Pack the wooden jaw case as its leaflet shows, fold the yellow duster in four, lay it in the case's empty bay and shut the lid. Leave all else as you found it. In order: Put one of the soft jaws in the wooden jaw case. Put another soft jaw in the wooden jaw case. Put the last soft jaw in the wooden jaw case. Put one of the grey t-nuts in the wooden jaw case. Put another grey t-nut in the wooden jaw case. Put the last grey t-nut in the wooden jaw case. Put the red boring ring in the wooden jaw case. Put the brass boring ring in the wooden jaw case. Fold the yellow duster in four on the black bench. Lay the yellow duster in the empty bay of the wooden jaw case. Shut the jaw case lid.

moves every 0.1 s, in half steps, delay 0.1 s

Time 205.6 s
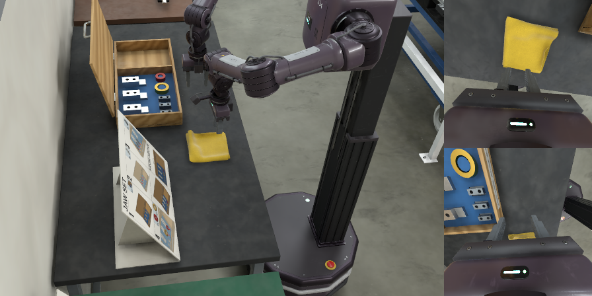C544 R485805647500600500599500515056e518696701 L507809590500600500474500597030e533706529

R492504408500502500500 L550468412498486498500
R498506409 L554466414498486498500
R502508411 L558466417500484500500
R506510412 L559466419500480500500e566476426
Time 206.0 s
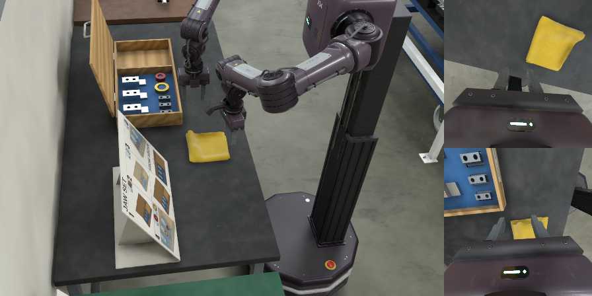C544 R483807627500600500599500514056e512699684 L518802571500600500465500594045e543701509

R510512415e491516416 L563466422500478498500e574474433
R511512419 L565464426500478498500
R512512427 L564466432498480500500
R513512435 L559470439498480500500
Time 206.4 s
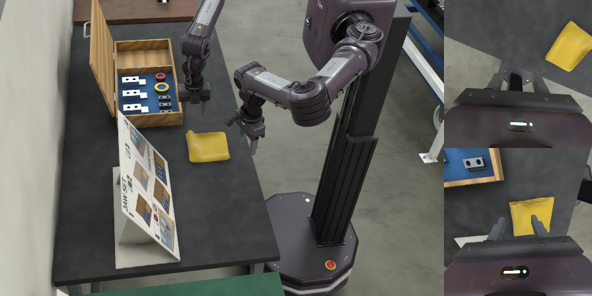C544 R484810608500600500599500514056e510703667 L531794553500600501450499586056e561696492

R511508447 L549474450500482500500
R509506461 L539478463500486498500
R505504475 L526486475498492498500
R504502484 L514492488498496500500
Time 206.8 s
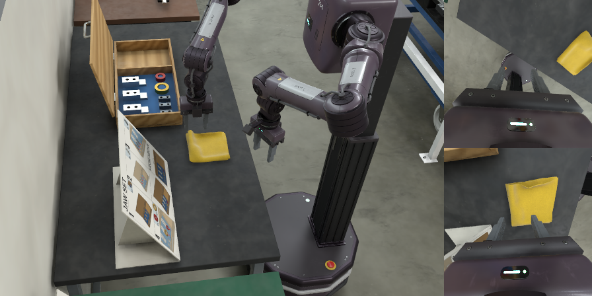C544 R486812595500600500599500514056e512706655 L542788541500600501439499579056e580694483

L506496497
hold
R502498502
hold
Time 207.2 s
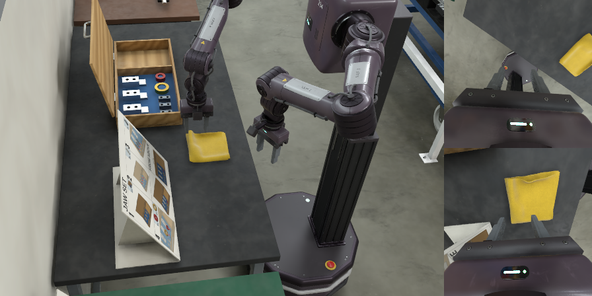C544 R487812593500600500599500514056e512707653 L544787539500600500437500578056e583694482

hold
hold
R501498504 L502498502
R501498506
hold
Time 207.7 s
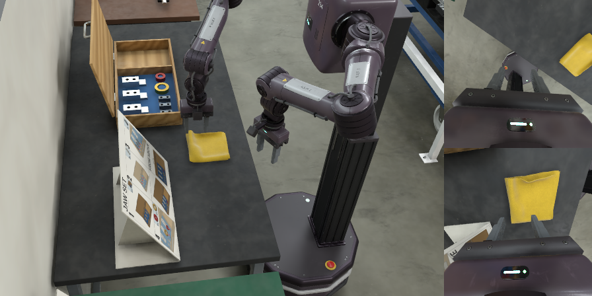C544 R487812593500600500599500514056e512707653 L544787539500600500437500578056e583694482

hold
hold
R501514504500500498500
R499530508501500496500
R494550511501500494500
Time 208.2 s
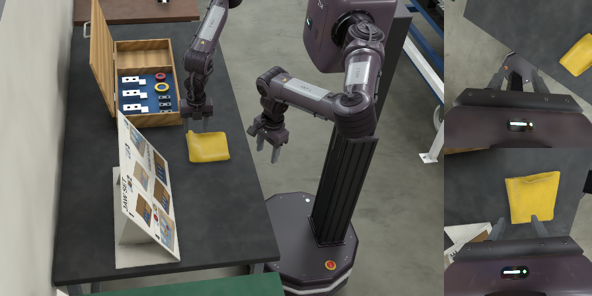C544 R486814593501600500599499514056e512708653 L544787539500600500437500578056e583694482

R492564513501500492500
R497566510501500494500
R499560506501500496500
R501550504
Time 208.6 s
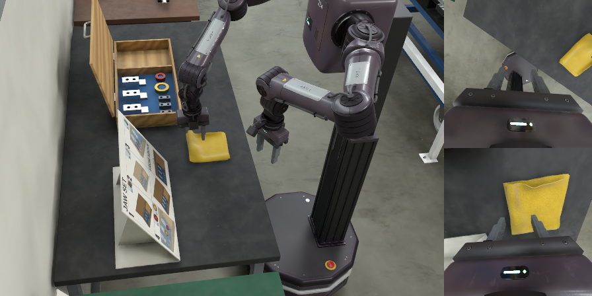C544 R485827595506600501599494514056e516717646 L544787539500600500437500578056e583694482

R503538505
R504526503
R501516504 L501498504
hold
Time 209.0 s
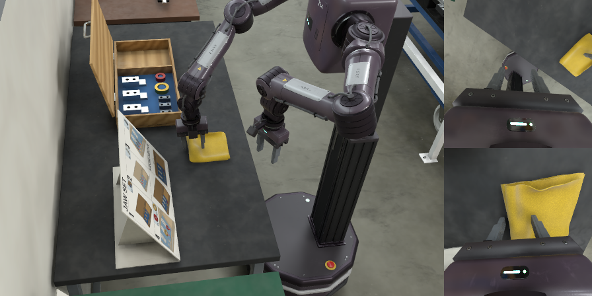C544 R485836595507600501599493514056e522724640 L544787539500600500437500578056e583694482

R503504505500500500460
R501504504500500500460
R501504504500500500460
hold
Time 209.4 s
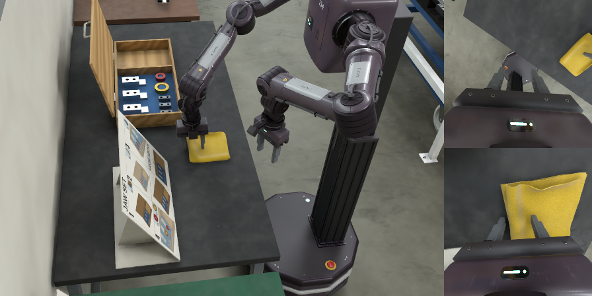C544 R485837595506600501599493514055e522724639 L544787539500600500437500578056e583694483

R505502505500500498460
R510502503500500498490
R507502505500500500490
R505504505500500500494
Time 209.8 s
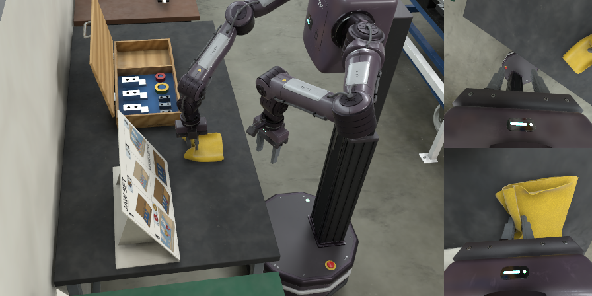C544 R484837595507600501599493514014e522724638 L544787539500600500437500578056e583694482

R505504505500500500494
R505504505500500500494
hold
hold
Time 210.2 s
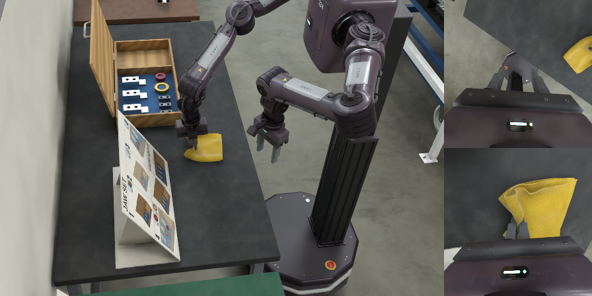C544 R484836595507600501599493514004e522724638 L544787539500600500437500578056e583694482

hold
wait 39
R507490507500504502500
R511472510499508504500e473472539
R512440514499514506500
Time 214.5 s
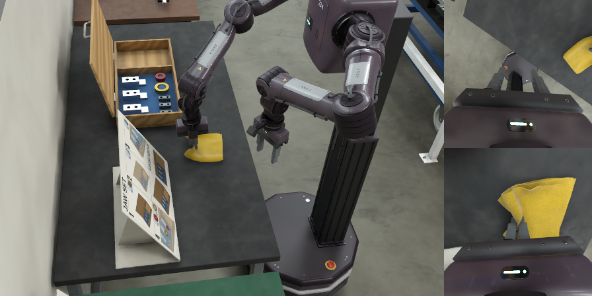C544 R485835595506600501599494512004e521723640 L544787539500600500437500578056e583694482

R516414516499522508500
R517404524499534508500
R522408533499544504500
R521422539502552502500e489470565
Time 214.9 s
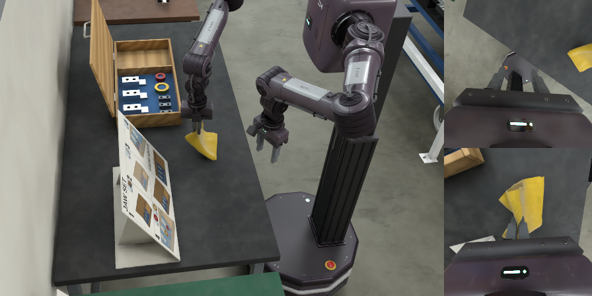C544 R488817600501600500600499491004e513712657 L544787539500600500437500578056e583693482

R518438543502558500500e494476556
R518448545500560500500
R520452545500558500500
R520452545500558498500e503478551
